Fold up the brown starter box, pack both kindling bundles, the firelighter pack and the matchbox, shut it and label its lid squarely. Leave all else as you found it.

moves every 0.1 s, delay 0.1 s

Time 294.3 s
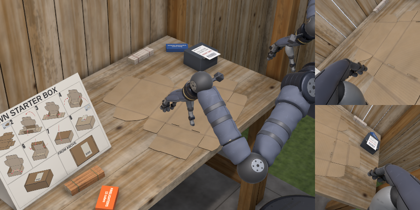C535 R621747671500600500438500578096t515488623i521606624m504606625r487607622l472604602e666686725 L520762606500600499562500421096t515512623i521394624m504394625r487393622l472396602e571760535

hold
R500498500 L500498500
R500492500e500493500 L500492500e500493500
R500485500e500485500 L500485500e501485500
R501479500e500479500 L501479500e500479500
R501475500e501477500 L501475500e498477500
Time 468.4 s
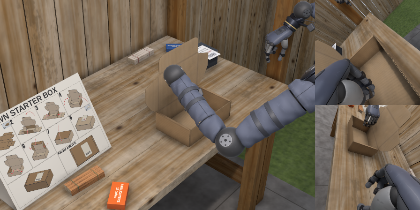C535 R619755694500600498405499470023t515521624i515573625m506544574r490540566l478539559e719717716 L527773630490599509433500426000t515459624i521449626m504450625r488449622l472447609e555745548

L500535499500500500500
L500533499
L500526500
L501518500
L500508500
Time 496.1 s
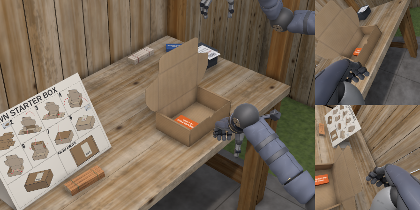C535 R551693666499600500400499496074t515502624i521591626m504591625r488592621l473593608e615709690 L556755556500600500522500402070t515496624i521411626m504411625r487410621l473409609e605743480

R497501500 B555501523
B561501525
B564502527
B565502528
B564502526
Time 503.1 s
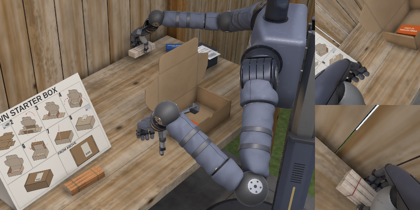C535 R480781765508599511424499565038t516519624i521571625m504571625r488570622l472567609e576733736 L497756558501600500542499409070t515496624i521411626m504411625r487410621l473409609e562743495

R501460476500493499500
R497462468500489499500
R493465462499486500500
R491467460500485500500
R490468458500484500500
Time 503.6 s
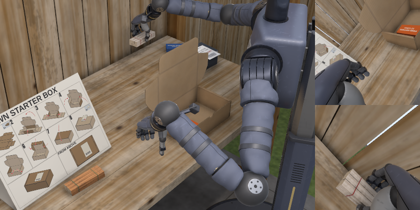C535 R480759750507599512414500552038t516519624i520571625m504570625r488570622l472566609e577727740 L497756558501600500542499409070t515496624i521411626m504411625r487410621l473409609e562742495

R489468457500484500500t499514498
R489468457499484500500
R490469457499484499500
R490469458500484499500
R490469458500484500500
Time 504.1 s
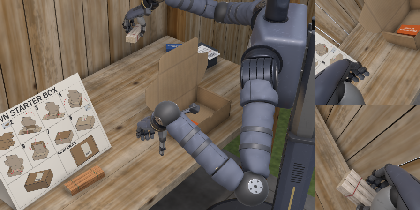C535 R474742727503599513403500523038t515518625i520571625m504570625r488570622l472566609e568724738 L497756558501600500542499409070t515496624i521411626m504411625r487410621l473409609e562742495

R490468458500484500500e476487491
R490468458500484500500e475485490
R490468458499484500500t498515497i501493499r500497499
R490469457499484500500
R490468458500484500500
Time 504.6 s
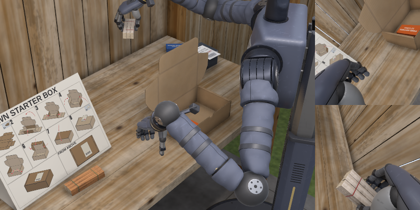C535 R469725704499599514400500493038t515518625i521571625m504570625r488570622l472566609e554717732 L497756558501600500542499409070t515496624i521411626m504411625r487410621l473409609e562743495

R490468458500484500500
R490468458500484500500
R490469458499484501500
R490469459499484501500
R491470462500486500500
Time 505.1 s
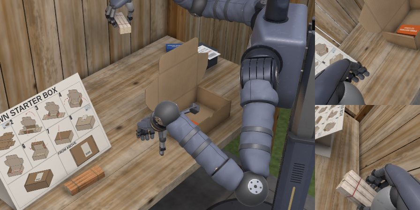C535 R463708681495599513407500463038t514518625i521571625m504570625r487570622l472566609e539707721 L497756558501600500542499409070t515496624i521411626m504411625r487410621l473409609e562743495

R495481476500491500500
R498494491
R500500501
hold
hold
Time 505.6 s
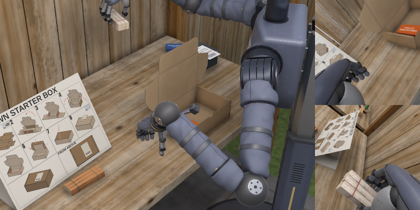C535 R460699670493599512413500450038t514518625i522571625m504570625r487570622l472566609e533701713 L497756558501600500542500409070t515496624i521411626m504411625r487410621l473409609e562743495

hold
B497500500
B490500498
B479500496
Rt500515497i499493499r500498499 B467500494
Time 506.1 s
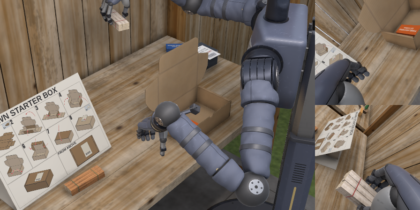C535 R461700669493599512413500450038t514518625i522571625m504570625r487570622l472566609e535701713 L498756558501600500542499409070t515496624i521411626m504411625r487410621l473409609e563743494

B457500492
B450501490
B443501489
B438501491
B435501492
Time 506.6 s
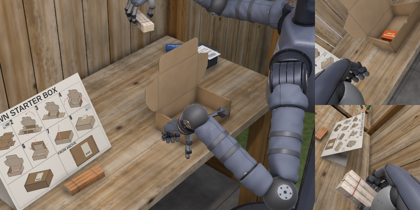C535 R487700667493599512412500453038t514518624i521571626m504570625r487570621l472566609e561701709 L520756554501600500539499408070t515496624i521411626m504411625r487410621l473409609e583743489

B435501491
B436501492
B439501492
B444500493
B451500494
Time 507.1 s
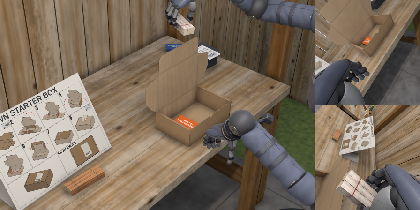C535 R523699661493599512410499456038t514518624i521571626m504570625r487570621l472566609e598702700 L553756547500600500536500407070t515496624i521411626m504411625r487410621l473409609e613743480

B460500494
R498501500 B470500495
B481500497
B492500499
hold
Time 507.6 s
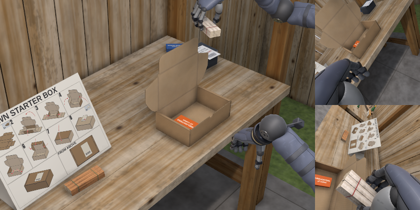C535 R544699657493599512410499457038t514518624i521571626m504570625r487570621l472566609e619702695 L571755543500600500534500406070t515496624i521411626m504411625r487410621l473409609e630743474

hold
hold
hold
hold
hold
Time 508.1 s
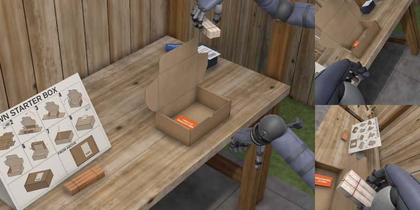C535 R543700657494599512410500457038t514518624i521571626m504570625r487570621l472566609e619702695 L570756543501600500534500406070t515496624i521411626m504411625r487410621l473409609e630743474

hold
R508515487500495500500
R517529473500490500500
R520535468500488500500
R518536470500488500500
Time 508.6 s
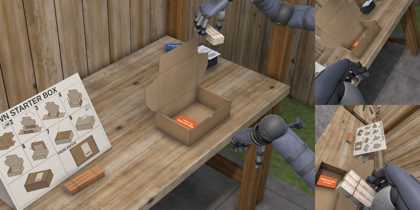C535 R546706651493599512413499451038t514518624i521571626m504570625r487570621l472566609e620707695 L570756543501600500534500406070t515496624i521411626m504411625r487410621l473409609e630743474

R511542477500489499500
R505546487500490499500
R498549497500492500500
R493549504500494500500
R491549508500495500500
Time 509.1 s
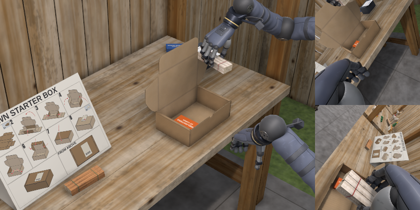C535 R551729641491599511424500435038t514518624i521571626m504570625r487570621l472566609e625722695 L570756543501600500534500406070t515496624i521411626m504411625r487410621l473409609e630743474

R490549508500495500500
R490549508500495500500
R490548508500496500500
R492546507500497500500
R494543505500497500500
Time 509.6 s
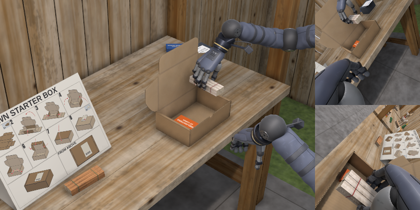C535 R545757645491599510431501428038t514518624i521571626m504570625r487570621l472566609e631734693 L571756543501600500534500406070t515496624i521411626m504411625r487410621l473409609e630743474

R497539503
R499535501
R500533500500500501500
R501532499
R501531500
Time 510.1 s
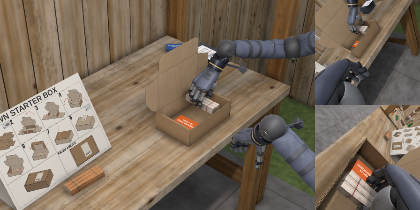C535 R544778646490599509433500426038t514518624i521571626m504570625r487570621l472566609e635741690 L571756543501600500534500406070t515496624i521411626m504411625r487410621l473409609e630743474

R500528500
R500520500
R501513500
R500506500
hold
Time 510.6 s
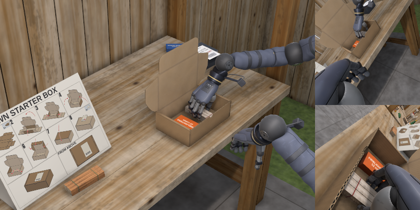C535 R544791646490599509433500426038t514518624i521571626m504570625r487570621l472566609e637746688 L571756543501600500534500406070t515496624i521411626m504411625r487410621l473409609e630743474

Rt501515497r500499500
hold
Rt500511498i500495499m500496499
R500498500t500504500i500498500m500499500r500499500
R500494500t500499500i500501500m500501500r500501500l500501500
R500485500t500498500i500502500m500502500r500502500l500503500
R500474500t500497500i500504500m500504500r500504500l500504500
